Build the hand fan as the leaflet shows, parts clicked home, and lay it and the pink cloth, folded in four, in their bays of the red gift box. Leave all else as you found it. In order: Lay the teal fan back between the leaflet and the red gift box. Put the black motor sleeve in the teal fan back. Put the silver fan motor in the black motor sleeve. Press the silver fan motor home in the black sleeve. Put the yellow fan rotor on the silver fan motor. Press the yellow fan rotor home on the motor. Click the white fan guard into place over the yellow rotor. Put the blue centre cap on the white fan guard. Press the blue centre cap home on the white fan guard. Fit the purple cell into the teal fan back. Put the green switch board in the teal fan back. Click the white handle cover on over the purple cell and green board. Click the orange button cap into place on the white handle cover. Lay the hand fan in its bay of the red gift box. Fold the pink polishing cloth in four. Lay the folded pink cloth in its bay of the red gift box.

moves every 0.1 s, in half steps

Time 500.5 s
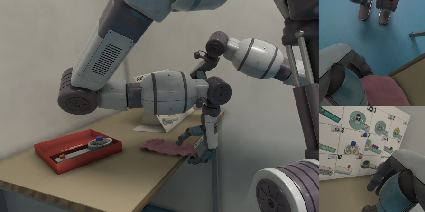C512 R538548528500600501462500593032t522532653i530584655m506584654e651536471 L512588458428557538449418527055t521479653i529404654m506404654e431521433

L506484498t500497500i500503500m500503500
L506486495t500497500i500504500m500505500
L506486495t500496500i500504500
L506486498t500496500i500504500m500504500
L504486499i500504500m500504500
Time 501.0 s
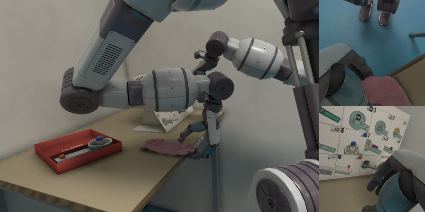C512 R538548528500600501462500593032t522532653i530584655m506584654e651536471 L513584458428557538449418527046t521475653i529409654m506408654e432521435

L502490499t500497500i500504500m500504500
L500494500t500496500i500504500m500504500
Li500504500m500504500
L500498500t500496500m500504500
Lt500496499i500502500m500501500
